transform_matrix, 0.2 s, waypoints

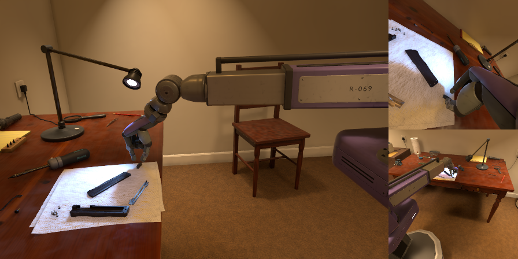R 258 723 796, -1 -3 -100, 36 93 -3, 0, tips 15 34 122, 16 62 122, 6 35 86, -8 31 77, -18 32 70. Camera -491 625 1147, 94 -9 -34, -10 -99 -2
matrix: -0.934 0.357 -0.010 0.258 0.357 0.934 -0.027 0.723 -0.001 -0.028 -1.000 0.796; gripper: 0.000; thumb: 0.015 0.034 0.122; index: 0.016 0.062 0.122; middle: 0.006 0.035 0.086; ring: -0.008 0.031 0.077; little: -0.018 0.032 0.070

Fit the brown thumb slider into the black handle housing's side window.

matrix: -0.934 0.357 -0.009 0.261 0.357 0.934 -0.027 0.722 -0.001 -0.028 -1.000 0.792; gripper: 0.002; thumb: 0.015 0.033 0.122; index: 0.016 0.063 0.122; middle: 0.006 0.036 0.087; ring: -0.008 0.031 0.078; little: -0.017 0.032 0.070
